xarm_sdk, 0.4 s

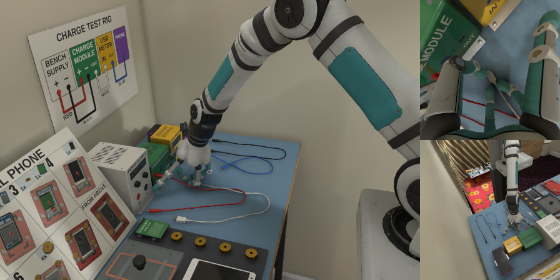R 656 -288 12, 33 -5 -94, -93 17 -34, 28, tips 0 -22 133, 108 -35 133, 13 17 133, -13 17 132, -109 -35 132. Base. Camera 272 520 647, 30 -81 -50, -94 -33 -4
arm.set_servo_cartesian([655.8, -288.0, 11.9, -160.3, 0.4, -100.4])
arm.set_gripper_position(149)
arm.move_thumb(0.0, -22.0, 132.8)
arm.move_index(108.2, -35.2, 133.4)
arm.move_middle(12.7, 17.5, 133.0)
arm.move_ring(-13.1, 17.5, 132.5)
arm.move_little(-109.5, -35.3, 132.3)
base.move(0.0, 0.0, 0.0)

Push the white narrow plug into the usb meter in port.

arm.set_servo_cartesian([655.5, -287.9, 6.9, -160.2, 0.4, -100.4])
arm.set_gripper_position(152)
arm.move_thumb(0.0, -22.5, 132.9)
arm.move_index(110.8, -36.3, 130.8)
arm.move_middle(12.9, 17.7, 133.2)
arm.move_ring(-13.4, 17.7, 132.7)
arm.move_little(-113.7, -36.7, 128.1)
base.move(0.1, 0.0, 0.0)
